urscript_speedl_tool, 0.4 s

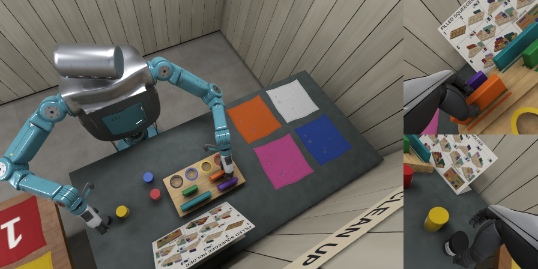R -400 1115 72, 0 100 0, 62 0 -78, 75, tips 15 2 125, 21 92 125, 4 92 125. L 180 1129 308, -2 100 -7, -45 5 89, 15, tips 14 -31 124, 21 -60 126, 4 -60 125. Base. Camera 2016, 5 91 42, 100 -6 0

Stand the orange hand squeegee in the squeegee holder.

speedl(in_tool([0.000, 0.000, 0.000, 0.00, 0.00, 0.00]), a=5) # right
rq_move(56) # right
set_thumb([0.000, 0.000, 0.000]) # right
set_index([0.000, 0.000, 0.000]) # right
set_middle([0.000, 0.000, 0.000]) # right
speedl(in_tool([-0.001, 0.001, 0.017, 0.00, 0.00, 0.00]), a=5) # left
rq_move(255) # left
set_thumb([0.000, 0.000, 0.000]) # left
set_index([0.000, 0.000, 0.000]) # left
set_middle([0.000, 0.000, 0.000]) # left
set_base([0.000, 0.000, 0.000])
